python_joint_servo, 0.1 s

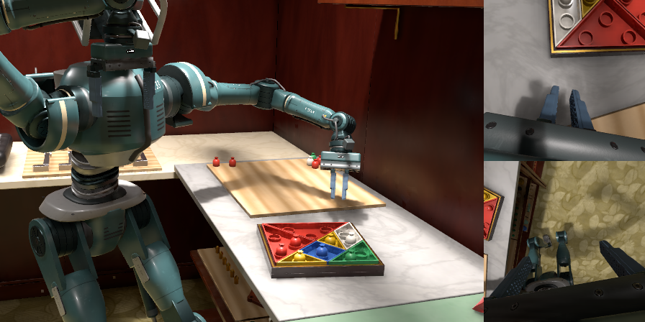R joints 153 46 -118 104 -46 100 -128, 355 -217 399, 0 0 -100, 0 -100 0, 110. L joints 41 84 -50 90 -72 66 -60, 437 458 78, 24 -36 -90, -85 -53 -1, 19. Torso joints 366. Base. Camera 1242 -884 600, -63 73 -27, 75 66 3
right.servo_j([2.667, 0.798, -2.067, 1.823, -0.797, 1.748, -2.238])
right.gripper.move(0.110)
left.servo_j([0.710, 1.467, -0.870, 1.568, -1.265, 1.157, -1.049])
left.gripper.move(0.019)
torso.move(0.366)
base.move(0.000, 0.000, 0.000)

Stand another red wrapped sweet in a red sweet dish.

right.servo_j([2.668, 0.798, -2.068, 1.824, -0.798, 1.748, -2.238])
left.servo_j([0.598, 1.689, -0.942, 1.617, -1.070, 0.968, -1.086])
